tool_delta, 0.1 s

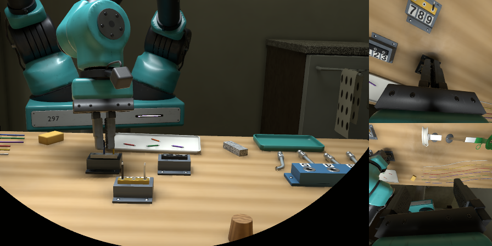R -384 -78 623, 0 100 0, -96 0 -27, 94. L -126 194 630, 8 96 -25, -95 0 -30, 6. Camera 1067, 1 24 97, 100 -3 0

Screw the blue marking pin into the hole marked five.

R500500500 L500500500498499510494
